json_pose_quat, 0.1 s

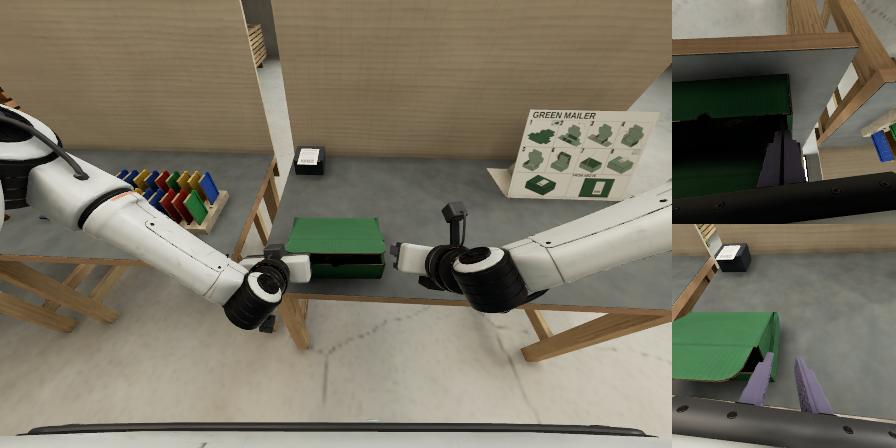R 449 -157 920, 67 9 -74, -5 -98 -17, 35. L 483 113 886, 79 -2 -61, -3 100 -7, 2. Base. Head 0 48. Camera 148 0 1354, 66 0 -75, 0 -100 0
{"right": {"position": [0.449, -0.157, 0.920], "rotation": [0.069, -0.931, 0.055, -0.355], "gripper": 0.035}, "left": {"position": [0.483, 0.113, 0.886], "rotation": [0.440, -0.029, 0.897, -0.023], "gripper": 0.002}, "base": [0.000, 0.000, 0.000], "head": [0.002, 0.846]}

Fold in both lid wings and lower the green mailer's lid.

{"right": {"position": [0.453, -0.159, 0.930], "rotation": [0.133, -0.950, 0.096, -0.267], "gripper": 0.036}, "left": {"position": [0.483, 0.113, 0.884], "rotation": [0.435, -0.029, 0.900, -0.023], "gripper": 0.000}, "head": [0.000, 0.846]}
